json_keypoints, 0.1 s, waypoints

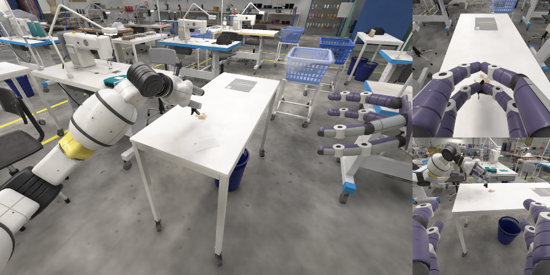R 695 -317 974, 44 85 -30, 89 -45 4, 202, tips 29 -117 235, 29 116 235, -29 116 235, -29 -116 235. L 997 154 886, 78 -33 -53, -39 -92 0, 0, tips 29 8 235, 29 -10 236, -29 -12 236, -29 14 235. Camera 172 9 1265, 80 8 -59, 11 -99 0
{"right": {"points": [641.9, -418.9, 1009.4, 596.2, -267.4, 969.0, 793.9, -367.4, 978.8], "thumb": [29.5, -116.6, 234.6], "index": [29.5, 116.4, 234.7], "middle": [-29.5, 116.4, 234.7], "ring": [-29.5, -116.4, 234.7]}, "left": {"points": [903.5, 192.9, 949.4, 993.4, 144.3, 885.7, 1001.2, 162.8, 885.7], "thumb": [29.5, 8.0, 235.3], "index": [29.5, -10.3, 236.3], "middle": [-29.5, -11.5, 235.6], "ring": [-29.5, 13.8, 235.4]}}

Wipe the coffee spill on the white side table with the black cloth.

{"right": {"points": [642.0, -418.7, 1009.8, 596.2, -267.3, 969.0, 793.9, -367.2, 979.0]}, "left": {"points": [849.1, 242.6, 947.4, 939.4, 194.4, 884.0, 947.1, 212.9, 884.0], "thumb": [29.5, -22.5, 219.0], "index": [29.5, 35.2, 209.6], "middle": [-29.5, 32.1, 211.0], "ring": [-29.5, -30.0, 211.8]}}
